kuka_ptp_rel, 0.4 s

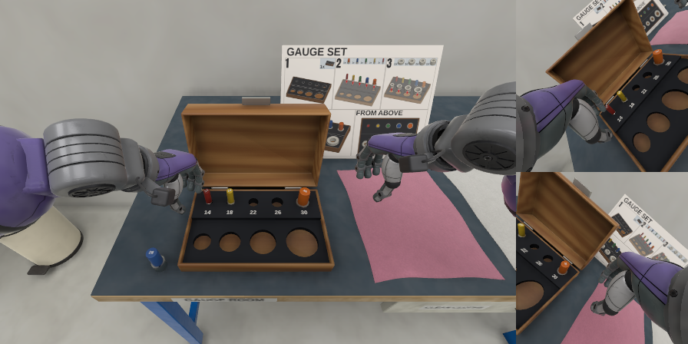R joints 66 59 -32 131 51 -86 43, 467 -212 960, 0 0 -100, 99 17 0, 41, tips 15 19 125, 21 75 125, 4 74 126, -12 75 122. L joints 100 60 -81 133 -134 70 -121, 460 137 927, 3 0 -100, -95 31 -3, 38, tips 14 -20 124, 21 -73 125, 4 -73 125, -12 -74 122. Torso joints 409. Base. Head 0 46. Camera 175 0 1291, 70 0 -72, 0 -100 0

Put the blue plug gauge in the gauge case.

R: GRIP(40.7)
L: PTP_REL {A1 -0.43, A2 11.02, A3 -0.11, A4 1.64, A5 10.26, A6 -11.39, A7 -18.47}
L: GRIP(38.2)
